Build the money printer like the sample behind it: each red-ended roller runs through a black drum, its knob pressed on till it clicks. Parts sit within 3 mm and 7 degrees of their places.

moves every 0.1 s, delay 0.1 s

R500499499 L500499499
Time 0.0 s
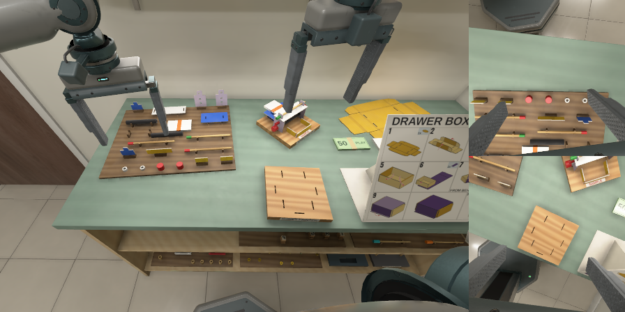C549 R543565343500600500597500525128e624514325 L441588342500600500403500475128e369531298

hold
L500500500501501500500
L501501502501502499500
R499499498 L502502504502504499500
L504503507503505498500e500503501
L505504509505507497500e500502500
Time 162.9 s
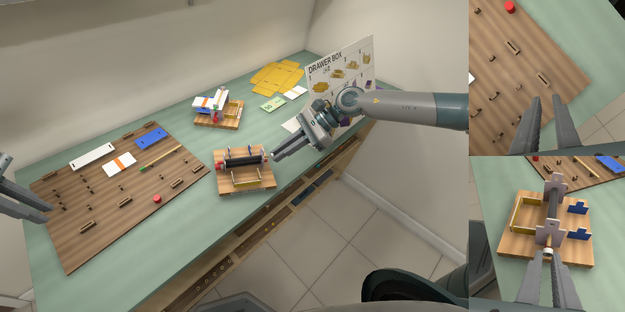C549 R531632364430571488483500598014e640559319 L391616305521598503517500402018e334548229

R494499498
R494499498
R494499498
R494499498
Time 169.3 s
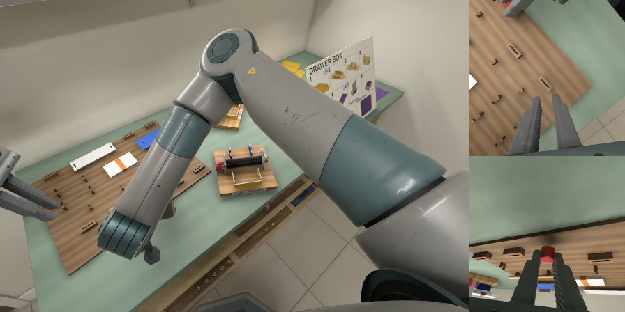C549 R443635332482571568403500475020e502545342 L395616307520598503517500402018e336547234

R554475518477520515500e591489536 L558494530499500504482
R562477520474523517500e611495536 L562497532499500504500e525488578
R565478520472525518500e622500529 L563500533500500504500e530488577
R564477519472525519500e628502518 L563503532500500504500e535490576
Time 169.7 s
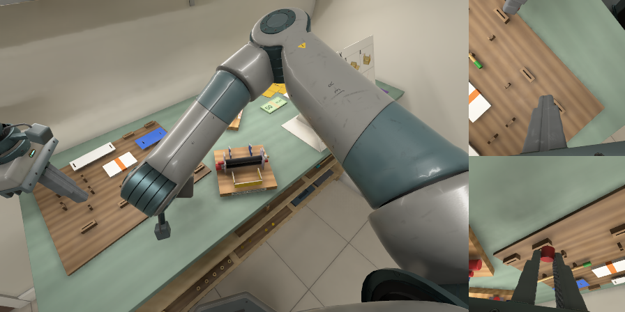C549 R457627337483582554402483496020e527540353 L411613316516599502517499402000e340544255

R564478519472525519500e631505506 L562506532500500504500e540494574
R563478519471525519500e632508493 L563508531500500504500e545497573
R564480520471525519500e631512481 L563509532500500504500e550499570
R564484521471526519500e626517469 L563509532500500504500e554500567
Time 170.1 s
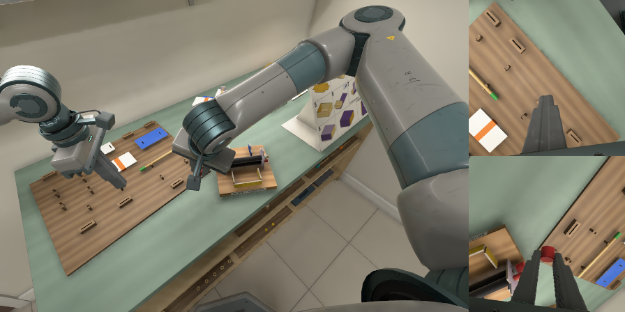C549 R477620343477592532411467530020e567540357 L430615327512599502517500402000e352540279

R565488522471526519500e619521459 L563509533500500503500e556501561
R565492522470526519500e610523450 L562509533500500503500e561502558
R565494522470527520500e599524444 L562510532500500503500e563502553
R564495523470527520500e588523441 L562510532500500504500
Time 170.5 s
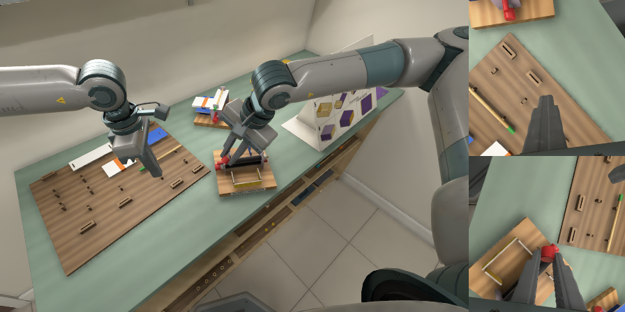C549 R497616350464593509431467565020e606546346 L450618337508600501517499402000e369540300

R564496524470527520500 L561510532500499504500
R563495525470527520500 L559509531500500504500
R561497524471526519500 L555510529501500503500
R550510520477521516500 L544514523501500502500
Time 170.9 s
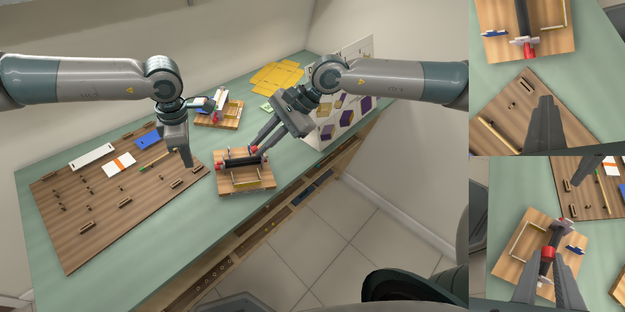C549 R517615357445583493461481590020e632553327 L469622348503600499518499402000e390541315

R536526514483515511500 L531519516501500501500
R520537507490509506500 L517522509
R508539503 L507522504
R502534500 L502515501501500500500
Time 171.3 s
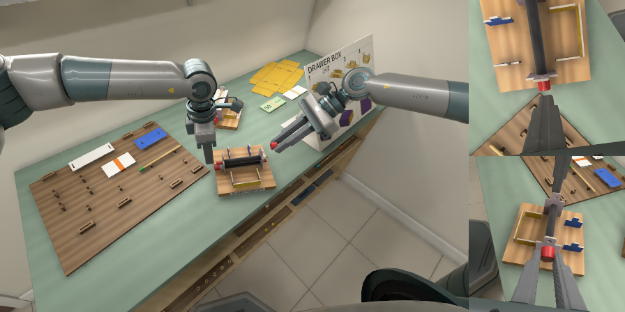C549 R531621363431571488481499598020e640559317 L481627354500600499518499402000e403545321

R500527499
R500517499
R500509499
hold
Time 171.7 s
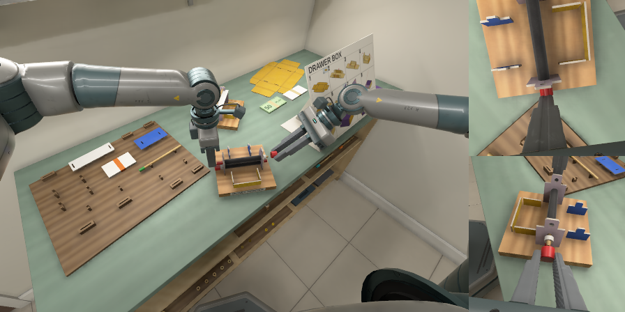C549 R532631364430571488482500598020e640563317 L482631355500600500518500402000e405547322

hold
hold
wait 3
R498498498 L498499498
L497499498
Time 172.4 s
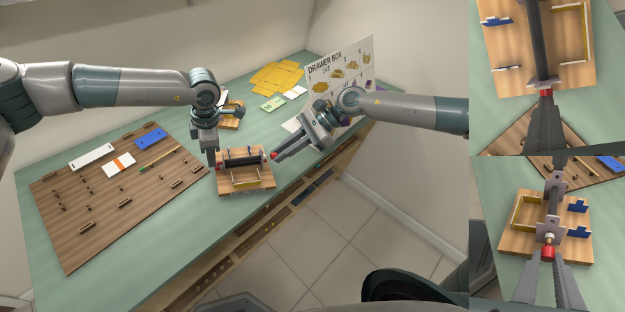C549 R532632364431571488482500598020e640563317 L482631355500600500518500402000e405547322

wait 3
R499499499
hold
R498499499 L500499499
R495499498 L501499499
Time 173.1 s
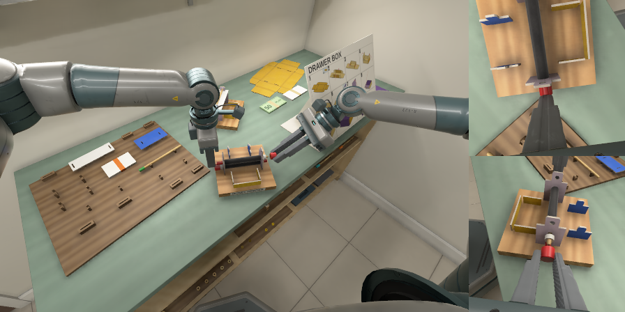C549 R531632364431571488482500598020e640563317 L481631355500600500518500402000e404547322

R493498498 L503499499
R492498497 L504499499
R492498498
R493499498 L502499499
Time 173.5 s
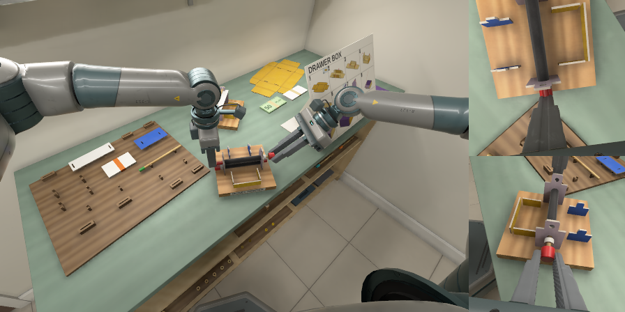C549 R530631363431571488482500598020e639563318 L482631355500600500518500402000e405547322

R493499498
R493499498
R493499498
R495499498
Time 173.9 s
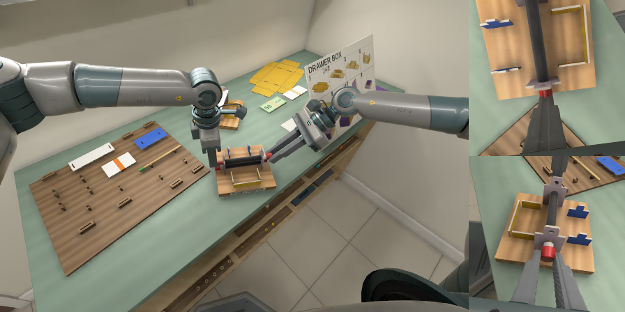C549 R528632363431571488482500598020e639563319 L483631355500600500518500402000e405547322

hold
hold
R497499498 L501499499
R496499498 L503499500
R495499498 L504499500
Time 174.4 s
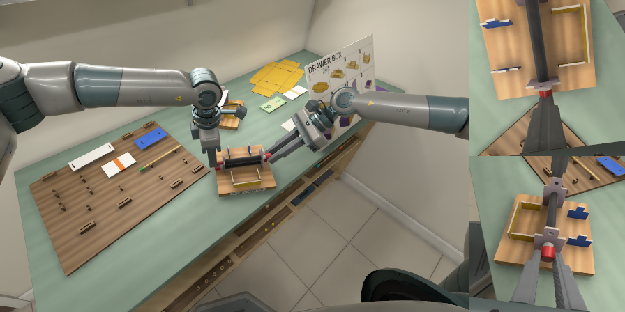C549 R527632363431571488483500598020e638563319 L483631355500600500518500402000e405547322

R493499498500500501500 L506499500
R492499497 L507499500
R491499497 L508499500
R490499497e495499506 L508499500
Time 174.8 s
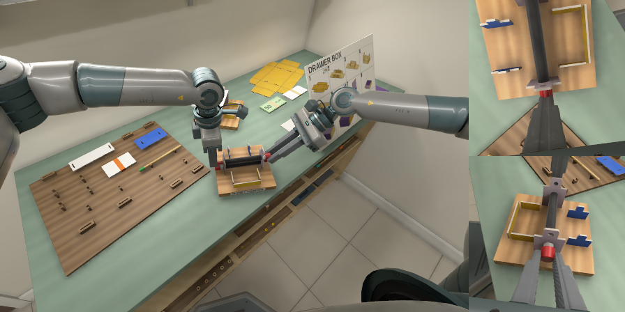C549 R527632363431571488483500599020e638563319 L483631355499600500518500402000e407547323

R488499496
hold
hold
hold
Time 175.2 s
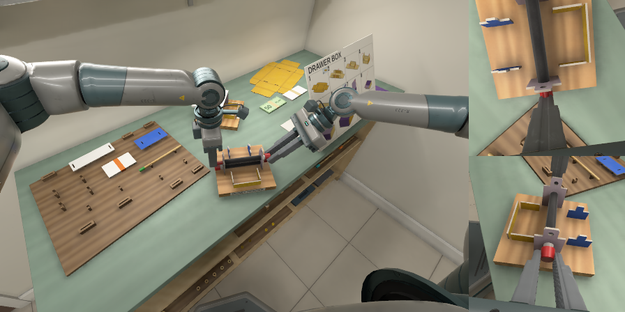C549 R526632363431572488483500599020e638563320 L483631355498600500518500402000e407547323

hold
R495499497 L505499499
R499498498500499501510 L501499498
R500498498500499501508 L499499498
hold
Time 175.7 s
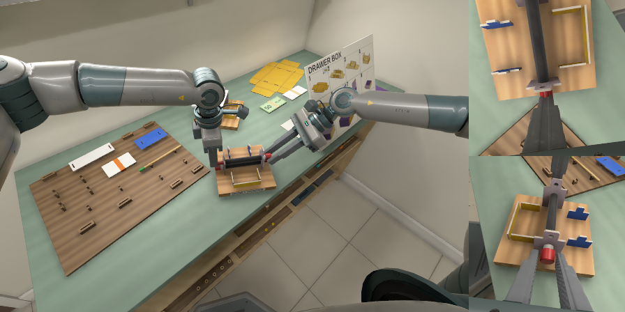C549 R526632363431571488482500598030e638563320 L483631355499600500518500402000e407547323

hold
R502498499 L499498498
R505495500 L499491499
R508490501 L499482499
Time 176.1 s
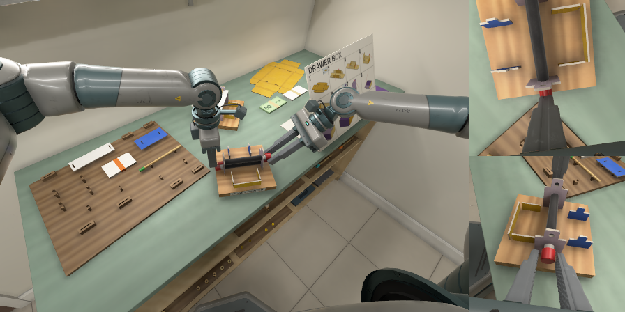C549 R527632363431571487482500598028e638563319 L483631355500600500518500402000e405547322

R511481501 L497469499
R509473499 L495461499
R496466495 L488458503500498500500
R481463490 L479461510500495500500
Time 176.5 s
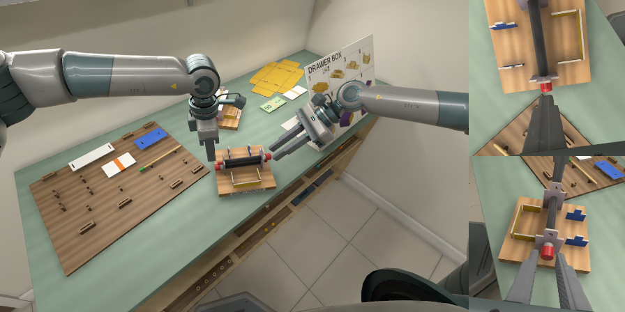C549 R530626363431571488482500598028e640561317 L482622355500600500518500402000e404543321

R471465488 L464471520500490500500
R469469487500500500500 L451483529500486500500
R474479490 L442496535500484500500
R480487491 L439506537500483500540e476507490
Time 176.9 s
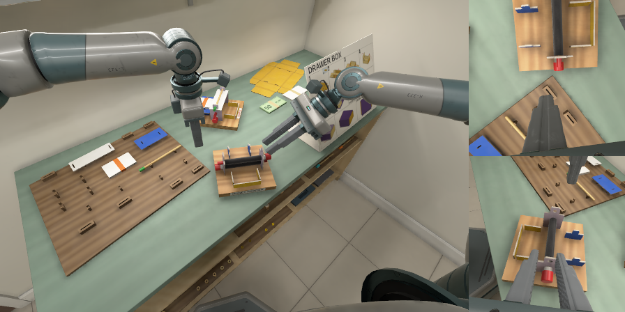C549 R522615360431571488482500598028e639558319 L471613362500600500528500404000e399538319

R488495494 L439514537500483500540e479509491
L439519537500483500540e483512493
L440522537500483500540e487516495
L439523537501483501536e489520496
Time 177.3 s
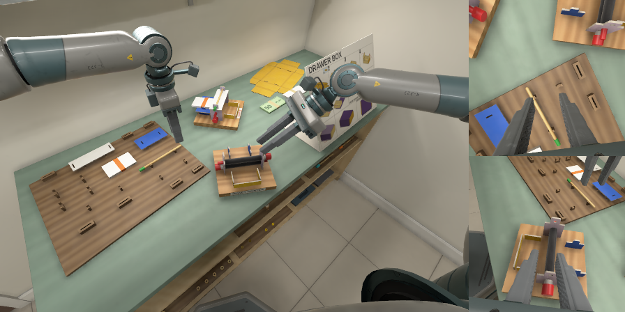C549 R518614358431571488482500598028e637557321 L452618374501600499545499411054e391540315

L439523537501483501500e493521498
L440523536501483501500e497519499
Re497499503 L444522533501484501500
L451521529501486501500
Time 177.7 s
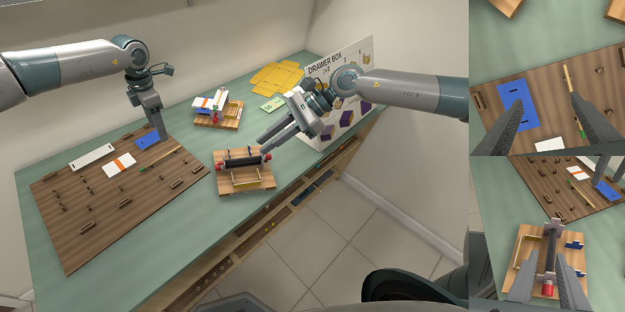C549 R518614358430571488482500598028e637557321 L433625386501600499562499421076e388546314

L464519521501490500500
L478518513501494500500
L489513505
hold
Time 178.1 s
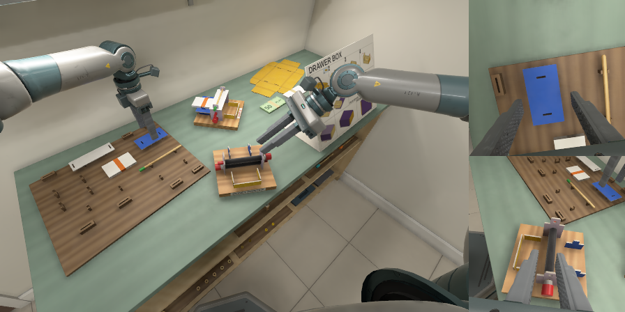C549 R518613358430571488482500598028e637556321 L422632393501600499570499428076e389550314

L499502500
hold
hold
R499499499
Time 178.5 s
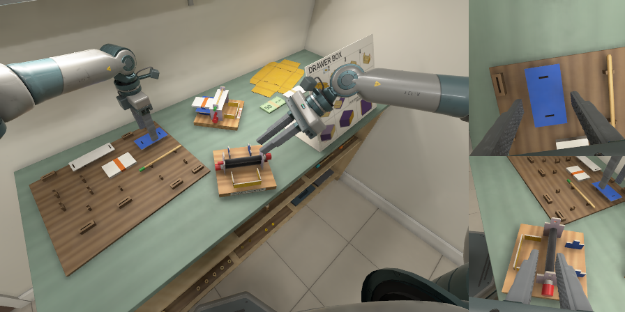C549 R518614358430571488482500598028e637556321 L421633393500600500570500429076e389551315

L499503499
L499510499
L499517499
L500521499
L500518499
